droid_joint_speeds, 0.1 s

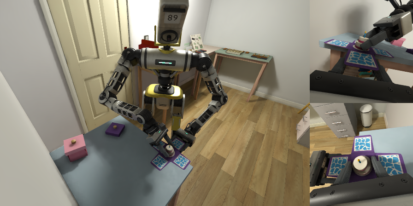R joints 44 22 -66 96 -128 50 -5, 462 64 18, 30 66 -69, 91 -41 0, 54. L joints -6 37 -42 100 -137 -20 -18, 411 97 -15, 81 -58 0, -58 -81 0, 64. Torso joints 376. Base. Camera 919 32 590, -83 -9 -55, -12 99 3

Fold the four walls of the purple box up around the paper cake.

[0.33, -0.15, -0.14, -0.28, 0.44, 0.45, -0.41, 0.51, -0.01, -0.01, 0.01, 0.01, 0.00, 0.01, -0.02, 0.45, 0.000, 0.000, 0.000, 0.00]
